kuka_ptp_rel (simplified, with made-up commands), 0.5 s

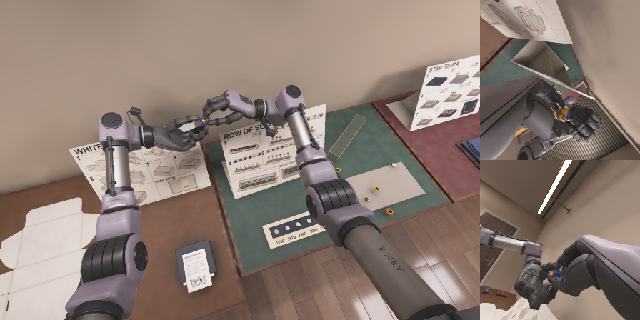R joints 49 7 49 106 -82 -72, 658 -59 376, 6 91 -40, 23 38 90, 12, tips 15 34 124, 22 62 125, 5 60 125, -12 43 56, -28 41 51. L joints 52 -5 49 72 -91 101, 660 -30 368, -3 -92 38, 0 38 92, 32, tips 15 -24 124, 23 -70 126, 5 -70 125, -11 -40 66, -27 -38 59. Torso joints 581. Base. Head -17 60. Camera 223 -20 877, 47 -15 -87, -30 -96 0

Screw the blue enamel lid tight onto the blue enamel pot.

R: PTP_REL {A1 0.64, A2 -0.21, A3 -0.83, A4 -0.63, A5 -0.36, A6 1.41}
R: GRIP(0.0)
R: SET_thumb({thumb_x -1.0, thumb_y 0.2, thumb_z -0.9})
L: PTP_REL {A1 -1.44, A2 -0.04, A3 1.83, A4 0.03, A5 1.28, A6 -0.95}
L: GRIP(20.2)
L: SET_thumb({thumb_x -0.1, thumb_y -4.4, thumb_z 0.0})
L: SET_index({index_x -1.1, index_y 6.3, index_z 0.0})
L: SET_middle({middle_x 0.0, middle_y 6.4, middle_z 0.5})
